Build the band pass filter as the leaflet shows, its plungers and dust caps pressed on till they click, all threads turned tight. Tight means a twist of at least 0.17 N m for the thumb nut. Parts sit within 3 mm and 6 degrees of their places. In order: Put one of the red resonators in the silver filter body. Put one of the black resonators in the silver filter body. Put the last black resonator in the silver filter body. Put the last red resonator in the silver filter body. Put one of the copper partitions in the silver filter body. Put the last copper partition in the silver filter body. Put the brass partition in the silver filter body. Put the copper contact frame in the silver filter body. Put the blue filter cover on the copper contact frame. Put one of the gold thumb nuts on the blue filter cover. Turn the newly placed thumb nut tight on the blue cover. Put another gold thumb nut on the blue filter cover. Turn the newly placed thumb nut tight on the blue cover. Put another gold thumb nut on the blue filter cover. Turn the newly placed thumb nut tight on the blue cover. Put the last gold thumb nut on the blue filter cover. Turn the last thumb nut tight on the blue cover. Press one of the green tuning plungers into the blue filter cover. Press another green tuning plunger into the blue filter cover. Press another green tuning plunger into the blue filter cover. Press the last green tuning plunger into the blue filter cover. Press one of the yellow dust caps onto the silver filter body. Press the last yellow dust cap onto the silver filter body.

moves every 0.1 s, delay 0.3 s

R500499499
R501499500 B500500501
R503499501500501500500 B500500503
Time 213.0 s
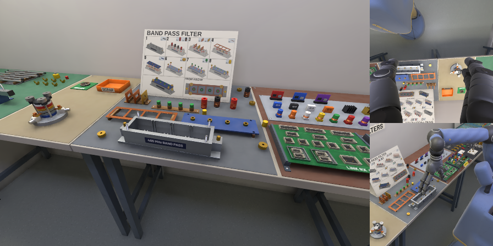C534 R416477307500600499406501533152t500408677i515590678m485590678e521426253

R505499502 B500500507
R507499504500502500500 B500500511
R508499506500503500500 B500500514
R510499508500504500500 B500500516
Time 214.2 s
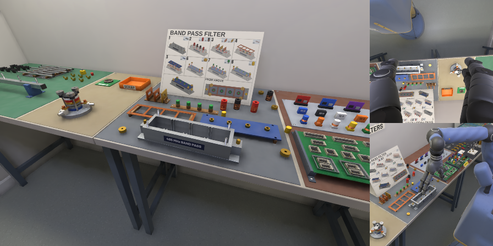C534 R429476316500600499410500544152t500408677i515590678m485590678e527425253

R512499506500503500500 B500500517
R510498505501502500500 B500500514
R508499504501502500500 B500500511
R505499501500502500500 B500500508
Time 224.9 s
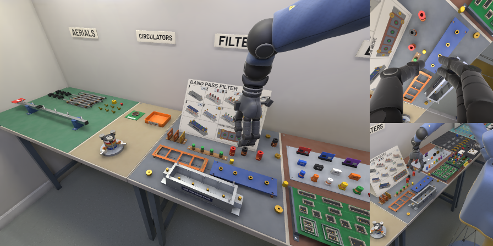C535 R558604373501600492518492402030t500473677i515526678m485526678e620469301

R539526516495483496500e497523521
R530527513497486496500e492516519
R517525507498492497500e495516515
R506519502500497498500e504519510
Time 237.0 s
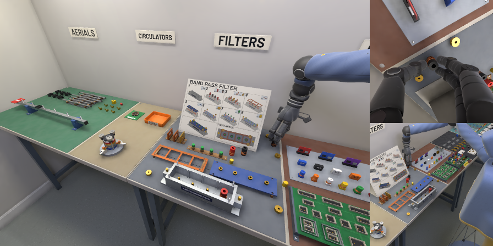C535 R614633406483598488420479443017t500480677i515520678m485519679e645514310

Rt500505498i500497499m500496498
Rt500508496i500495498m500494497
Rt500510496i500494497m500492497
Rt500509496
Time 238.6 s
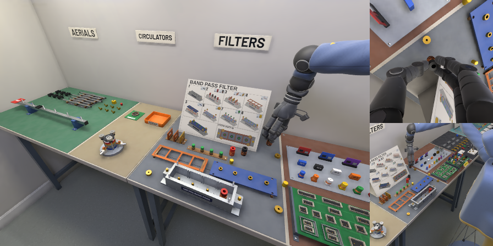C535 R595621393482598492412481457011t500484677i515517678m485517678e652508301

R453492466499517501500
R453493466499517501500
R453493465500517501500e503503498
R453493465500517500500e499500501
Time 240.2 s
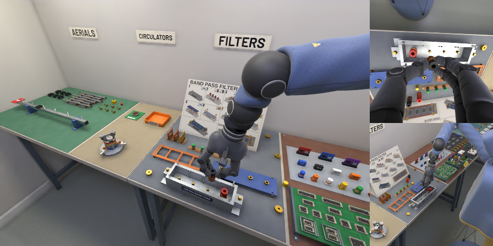C535 R522614339485598510411482542011t500484677i515517678m485517678e639504312

R499499499500501500500
hold
R498501500
R498511500501500499500
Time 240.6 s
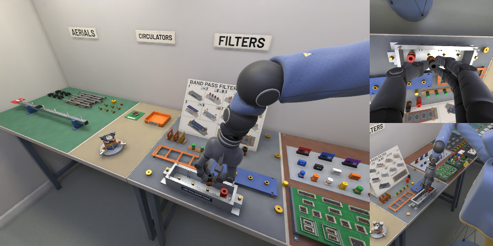C535 R522617338484598509412482543011t500484677i515517678m485517678e638506313

R498522499501500498500
R498521499
R499515500
R499510499e501506502
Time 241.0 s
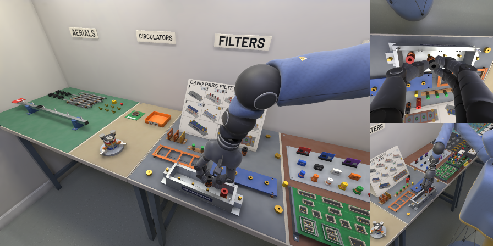C535 R521624338486599510411483543011t500484677i515517678m485517678e637509316

R499507498
R498505499
R499504500
R499502500
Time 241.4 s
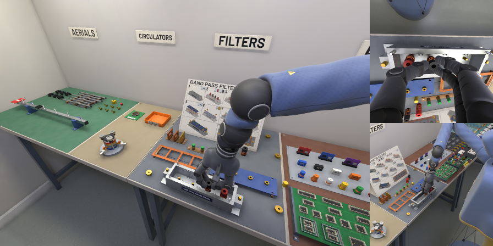C535 R521628338486598510411483543011t500484677i515517678m485517678e636512318

hold
hold
Rt500506498i500496499m500494498
Rt500502499i500499499m500498499
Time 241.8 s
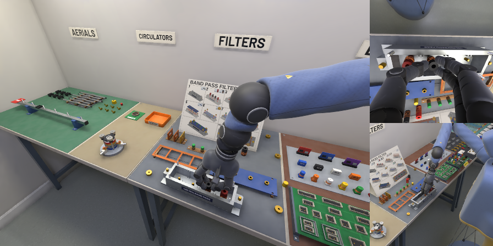C535 R521629339486598510411483543011t500484677i515517678m485517678e636513318

Rt500499500i500501500m500501500
Rt500498500i500502500m500502500
Rt500497500i500503500m500503500
Rt500497500i500504500m500503500
hold
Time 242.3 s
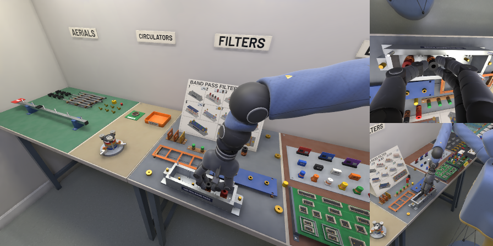C535 R521629339486598510411483543015t500481677i515519678m485519678e636513318

Rt500498500i500501500m500501500
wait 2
R499492499
R499483499t500496500i500505501m500504500
R500472501500501500500t500495500m500505500
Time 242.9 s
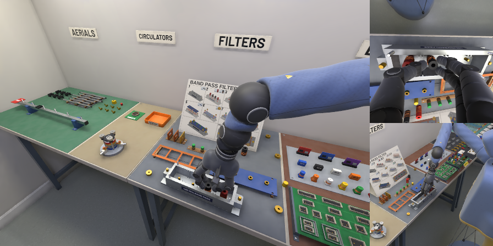C535 R522629339486598510411483543021t500478677i515521677m485521678e636513318

R503466504500503500500
R512466513500506500500e513482480
R522471523500509500500e519487477
R530481531500512501500e523497477
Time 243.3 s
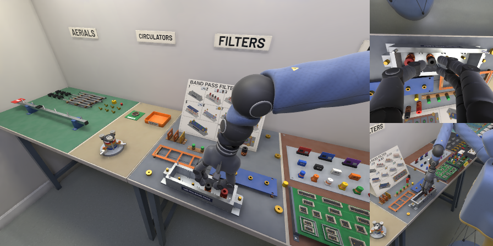C535 R522621339486598510412483544028t500474677i515525678m485525678e637506314

R534491536500513501500e523507482
R536498538500513501500e521510485
R536499537500513501500e517509487
R535499537501514500500e517509488
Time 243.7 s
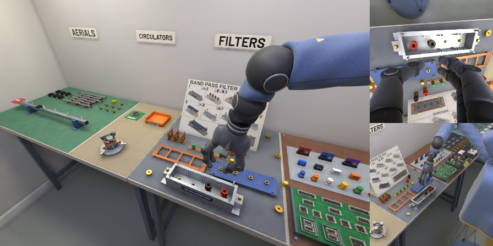C535 R533610350486598512419482556030t500473677i515526678m485526678e646504305

R536499537501514500500e514509490
R536499537501514500500e513509491
R536499537501514500500e510508493
R535504536501513500500e508510496
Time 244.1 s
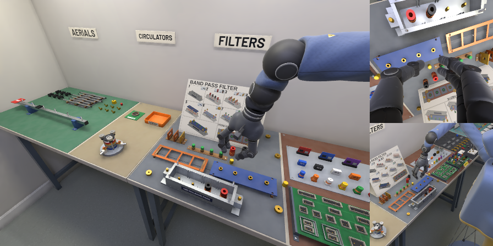C535 R548611366487598514432481571030t500473677i515526678m485526678e652507300

R532509535501512500500e507514500
R524521526501510500500e506518503
R515530516501507500500e505521505
R506528507e504519504
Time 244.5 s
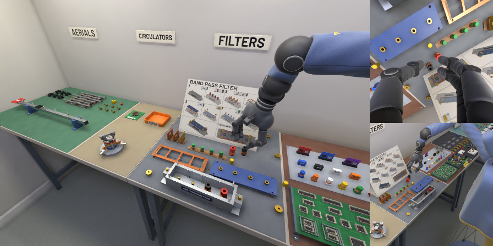C535 R564612382489598516448480583030t500473677i515526678m485526678e655511299

R500520502e503514503
R498510499
hold
hold
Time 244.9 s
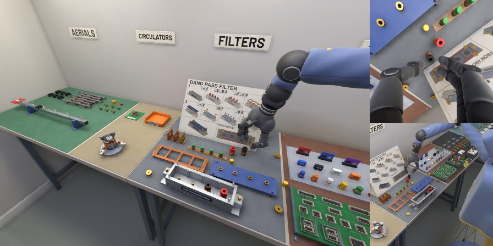C535 R570623388490598517455480587030t500473677i515526678m485526678e656517300

hold
R498507500
R497515500501501500500
R497517500
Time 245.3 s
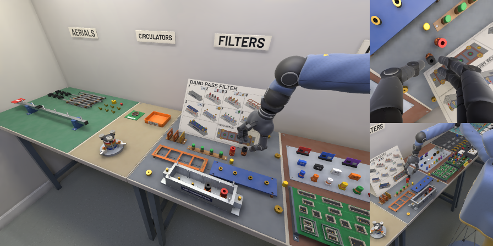C535 R570625388490598518455479587030t500473677i515526678m485526678e656518301

R498512500
R499507499
R499503499
hold
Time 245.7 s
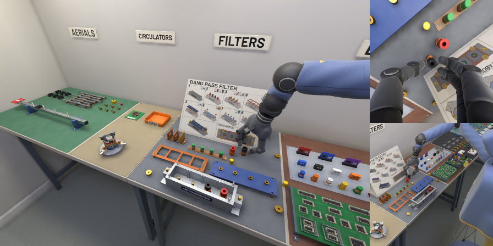C535 R570631388490598519455479587030t500473677i515526678m485526678e656522302

hold
R499499500t500506500i500495500m500495500
Rm500494500
Rt500506500i500494500m500494500
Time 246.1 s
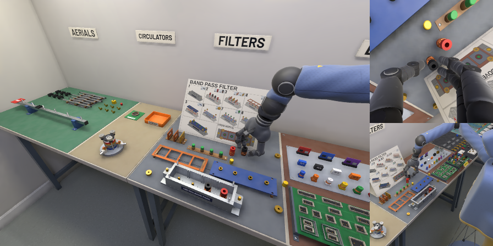C535 R570633388490598519455479587030t500473677i515526678m485526678e657523302

Rt500506500i500494500m500494500
Rt500506500i500494500m500494500
Rt500506500i500494500m500494500
Rt500503499i500498499m500498499
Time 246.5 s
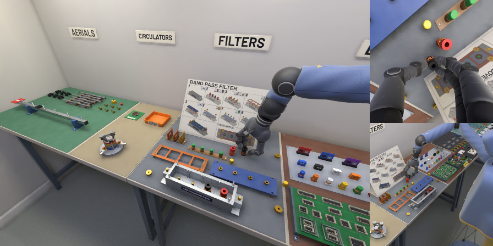C535 R570633388490598519455479587017t500480677i515519678m485520678e657523302

Rt500505497i500497498m500496498
Rt500508496i500495497m500494497
Rt500509496i500494497
Ri500494498m500494498
hold
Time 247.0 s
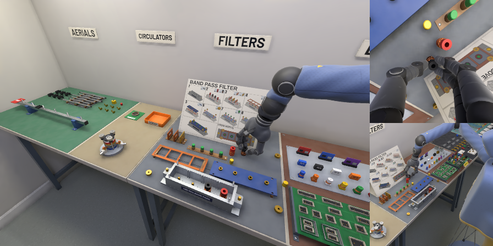C535 R570633389490598519455479587012t500482677i515517678m485517678e657523302

hold
R498490499
R497481498500499499500e499489497
R490472493500497499500e497483497
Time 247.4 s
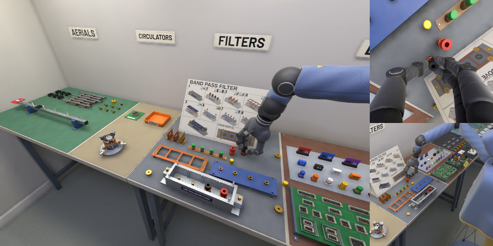C535 R570633388490598519455479587011t500483677i515517678m485517678e657523302

R481468487500495500500e495482498
R468473479500492500500e492484502
R459483471499489499500e489488507
R454489468499487499500e486490510
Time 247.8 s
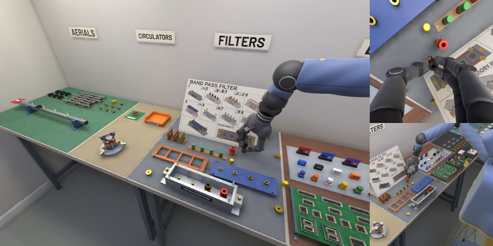C535 R567624386490598519453479586011t500483677i515517678m485517678e655516301

R453490468499486499500
R453492468499485500500
R452492467499485500500
R452492467499485500500e479491515
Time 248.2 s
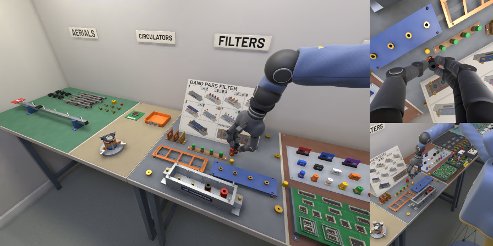C535 R550617375488598517439480577011t500483677i515517678m485517678e649510305

R452491468499485500500e476488515
R453492468499486499500
R454493467499486499500
R457497470499488500500
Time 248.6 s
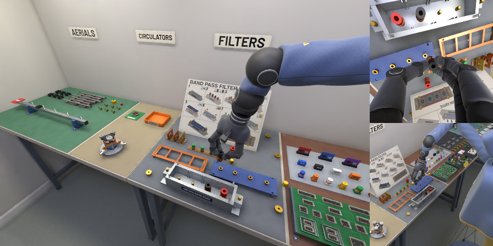C535 R530614361486598513424481561011t500483677i515517678m485517678e639506312

R464503475499491500500e478500516
R477510485500495500500e485505513
R490514493500498501500e497510507
R497510498
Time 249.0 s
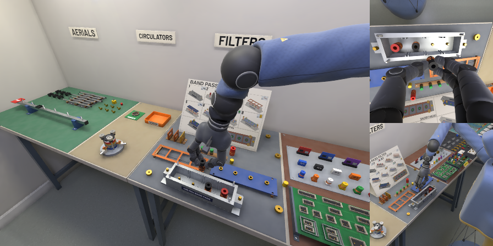C535 R512612348485598510413482546011t500483677i515517678m485517678e627502320

hold
R499499500
hold
R499501499
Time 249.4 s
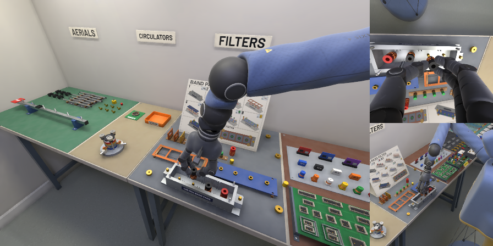C535 R508617345484598509412481543011t500483677i515517678m485517678e625505322

R499511499500499499500
R499521499
R499521500
R499515500
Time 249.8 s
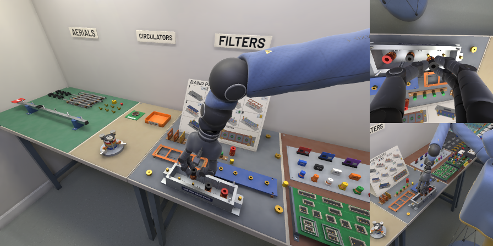C535 R508619345484598509412482543011t500483677i515517678m485517678e625506323

R499510499500500500500
R498507498
R498505499
R499504500
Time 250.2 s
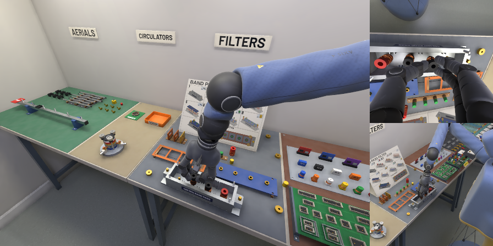C535 R508627345484598509411482543011t500483677i515517678m485517678e624512326

hold
hold
R499499499
hold
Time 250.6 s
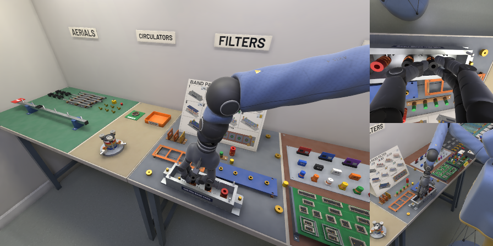C535 R508629345484598509411482543011t500483677i515517678m485517678e624513326

Rt500506498i500496499m500495498
Rt500502499i500499499m500498499
Rt500499500i500501500m500501500
Rt500498500i500502500m500502500
Rt500497500i500503500m500503500
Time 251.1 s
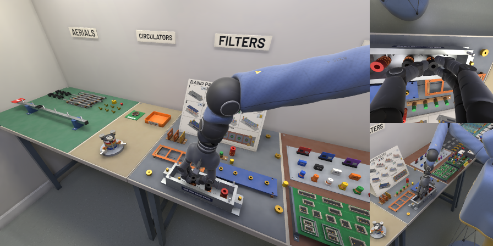C535 R508629345484598509411482543011t500483677i515517678m485517678e624513326

Rt500497500i500503500m500503500
Rt500497500
hold
hold
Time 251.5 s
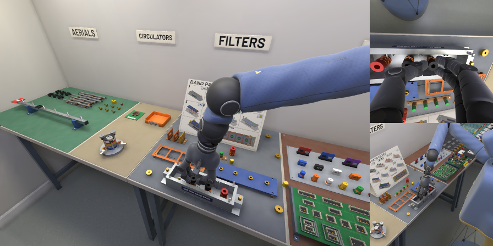C535 R508629345484598509411482543017t500480677i515519678m485520678e624513326

hold
R499491499
R499482500t500496500i500504500m500504500e503487493
R501472502t500495500i500505501m500505500e505481489
R506467506e510481485
